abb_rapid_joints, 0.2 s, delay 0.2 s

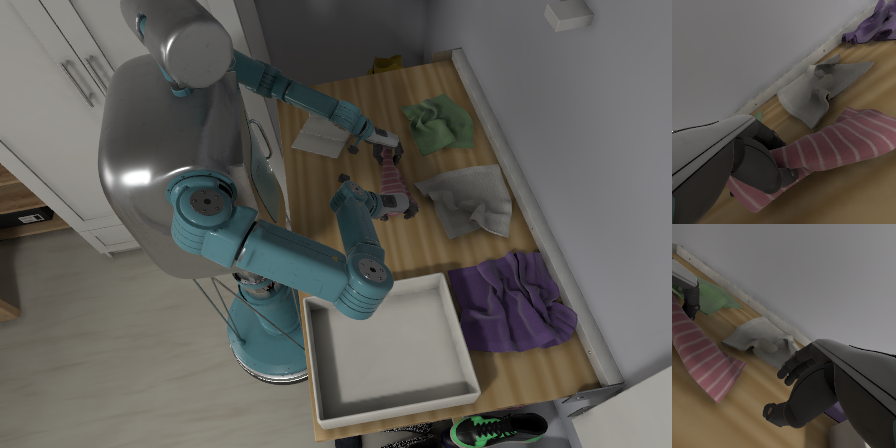R joints 67 29 -106 111 10 -72 109, 431 -53 886, 10 17 -98, 99 -2 10, 40, tips 15 19 124, 21 74 125, 4 74 125. L joints 23 35 -48 101 11 -58 55, 466 173 831, 2 -11 -99, -100 0 -2, 10, tips 16 -37 123, 21 -62 125, 4 -62 125. Torso joints 392. Base. Camera 257 -713 1915, 1 55 -84, 98 -18 -11
T_ROB_R: MoveAbsJ [66.5,28.9,-106.0,111.2,9.6,-71.7,109.1], vmax, fine, tool0;
T_ROB_R: g_MoveTo 39.7;
T_ROB_R: Set_thumb [15.3,19.4,124.5];
T_ROB_R: Set_index [21.1,74.1,125.3];
T_ROB_R: Set_middle [4.2,74.1,125.1];
T_ROB_L: MoveAbsJ [23.4,34.7,-48.3,100.5,11.4,-58.1,55.0], vmax, fine, tool0;
T_ROB_L: g_MoveTo 10.0;
T_ROB_L: Set_thumb [15.9,-36.9,123.2];
T_ROB_L: Set_index [21.1,-61.7,125.1];
T_ROB_L: Set_middle [4.1,-62.0,124.6];
Set_torso [391.9];
Set_base [0.0,0.0,0.0];

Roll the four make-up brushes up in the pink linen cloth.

T_ROB_R: Set_thumb [15.4,19.2,124.5];
T_ROB_R: Set_index [21.2,73.7,125.2];
T_ROB_R: Set_middle [4.1,74.1,125.1];
T_ROB_L: MoveAbsJ [22.2,39.7,-45.6,100.8,16.7,-53.7,54.0], vmax, fine, tool0;
T_ROB_L: g_MoveTo 0.0;
T_ROB_L: Set_thumb [16.8,-45.3,120.5];
T_ROB_L: Set_index [20.8,-55.1,122.9];
T_ROB_L: Set_middle [4.2,-59.7,123.9];
